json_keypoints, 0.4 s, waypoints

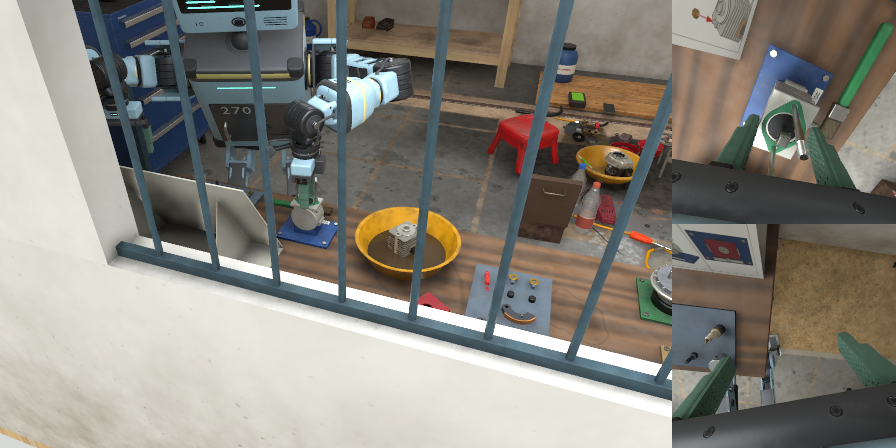R 435 -284 167, -1 -1 -100, 0 -100 1, 110. L 584 190 108, 0 -1 -100, -99 16 0, 53. Base. Camera 1686 266 846, -80 0 -60, 0 100 -1
{"right": {"points": [436.0, -283.0, 286.9, 434.9, -218.8, 166.5, 434.9, -348.8, 167.3]}, "left": {"points": [584.1, 191.2, 228.0, 548.2, 196.2, 108.0, 620.1, 184.3, 108.1]}, "base": [0.0, 0.0, 0.000]}

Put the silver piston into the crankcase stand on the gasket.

{"right": {"points": [434.3, -283.6, 286.4, 434.4, -218.6, 166.4, 434.5, -348.6, 166.4]}, "left": {"points": [583.2, 190.4, 288.0, 548.1, 196.0, 167.7, 620.3, 184.5, 168.3]}, "base": [0.1, -0.4, 0.000]}
